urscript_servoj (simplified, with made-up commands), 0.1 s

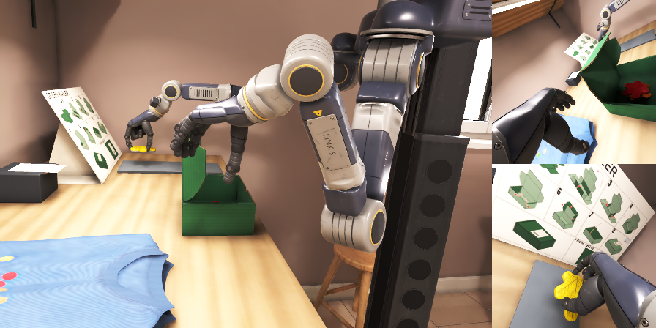R joints 26 73 -65 34 54 -52 10, 745 -299 77, 0 0 -100, 100 -6 0, 31, tips 15 14 124, 16 77 125, 6 45 63, -10 42 56, -22 41 51. L joints 60 30 -11 114 66 -109 -38, 407 333 193, 26 -17 -95, -80 51 -31, 78, tips 15 0 125, 21 -93 126, 4 -93 126, -12 -94 121, -27 -93 108. Torso joints 554. Base. Camera 331 908 331, 2 -97 -23, -100 -4 7
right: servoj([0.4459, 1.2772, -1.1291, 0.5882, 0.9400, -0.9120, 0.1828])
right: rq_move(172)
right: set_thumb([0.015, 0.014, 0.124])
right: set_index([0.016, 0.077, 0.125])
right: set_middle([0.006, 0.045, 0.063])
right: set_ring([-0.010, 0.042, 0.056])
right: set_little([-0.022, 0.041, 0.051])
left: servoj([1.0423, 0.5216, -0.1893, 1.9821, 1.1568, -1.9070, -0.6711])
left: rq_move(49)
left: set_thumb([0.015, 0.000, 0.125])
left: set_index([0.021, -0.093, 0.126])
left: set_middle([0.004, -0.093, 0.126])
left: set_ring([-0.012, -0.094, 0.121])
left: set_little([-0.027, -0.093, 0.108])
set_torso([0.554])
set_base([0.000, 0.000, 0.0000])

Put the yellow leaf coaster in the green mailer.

right: servoj([0.5644, 1.2541, -1.1702, 0.8696, 0.9117, -1.0199, 0.2725])
right: rq_move(212)
right: set_thumb([0.016, 0.030, 0.122])
right: set_index([0.017, 0.061, 0.123])
right: set_ring([-0.010, 0.042, 0.057])
right: set_little([-0.021, 0.041, 0.052])
left: servoj([1.0426, 0.5198, -0.1896, 1.9825, 1.1557, -1.9062, -0.6729])
left: rq_move(50)
left: set_index([0.021, -0.092, 0.126])
left: set_middle([0.004, -0.092, 0.126])
left: set_little([-0.028, -0.095, 0.107])
set_base([0.000, 0.000, -0.0002])
